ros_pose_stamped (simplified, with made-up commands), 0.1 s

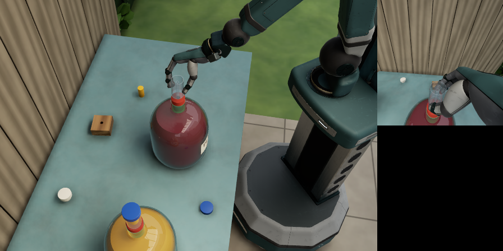R 499 -173 339, 45 26 -85, 49 -87 0, 31, tips 15 22 124, 24 69 125, 6 68 125. Base. Camera 822 515 1202, -27 -51 -81, -89 46 0
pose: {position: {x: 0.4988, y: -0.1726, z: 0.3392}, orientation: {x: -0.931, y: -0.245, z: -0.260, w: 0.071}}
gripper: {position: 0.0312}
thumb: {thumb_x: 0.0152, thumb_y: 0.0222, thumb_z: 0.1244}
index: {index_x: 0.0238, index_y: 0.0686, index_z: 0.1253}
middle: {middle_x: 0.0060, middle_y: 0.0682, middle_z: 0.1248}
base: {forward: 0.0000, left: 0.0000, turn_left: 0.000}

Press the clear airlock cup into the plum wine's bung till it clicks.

pose: {position: {x: 0.4988, y: -0.1726, z: 0.3332}, orientation: {x: -0.931, y: -0.245, z: -0.260, w: 0.071}}
gripper: {position: 0.0164}
thumb: {thumb_x: 0.0152, thumb_y: 0.0382, thumb_z: 0.1204}
index: {index_x: 0.0226, index_y: 0.0599, index_z: 0.1233}
middle: {middle_x: 0.0059, middle_y: 0.0616, middle_z: 0.1228}
